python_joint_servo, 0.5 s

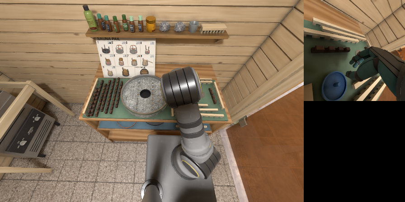R joints -45 32 -43 124 -41 17 100, 464 -48 73, 0 0 -100, 61 -79 0, 19, tips 13 23 104, 20 55 105, 5 55 105. Torso joints 522. Base. Head 2 58. Camera 8 161 719, 52 2 -85, 3 -100 0
arm.servo_j([-0.778, 0.559, -0.749, 2.163, -0.710, 0.297, 1.745])
arm.gripper.move(0.019)
arm.move_thumb(0.013, 0.023, 0.104)
arm.move_index(0.020, 0.055, 0.105)
arm.move_middle(0.005, 0.055, 0.105)
torso.move(0.522)
base.move(0.000, 0.000, 0.000)
head.move(0.032, 1.018)

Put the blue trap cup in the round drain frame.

arm.servo_j([-0.950, 0.562, -0.812, 2.250, -0.726, 0.294, 1.871])
arm.gripper.move(0.020)
arm.move_thumb(0.012, 0.023, 0.104)
arm.move_index(0.020, 0.056, 0.105)
